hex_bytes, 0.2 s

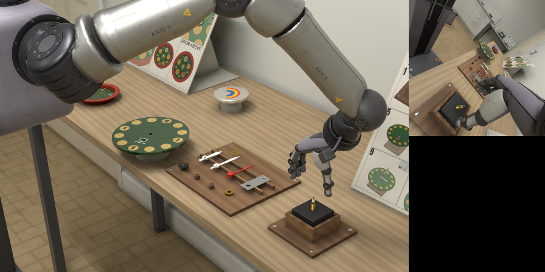R 170 636 1011, 0 100 1, -62 -1 78, 70, tips 13 -2 104, 17 81 105, 3 80 105, -10 81 102. Base. Camera 747, -2 47 88, 100 4 0

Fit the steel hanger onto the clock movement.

8008008008008008003958047C78017DA84E80180C6577407FF6977A7800800800
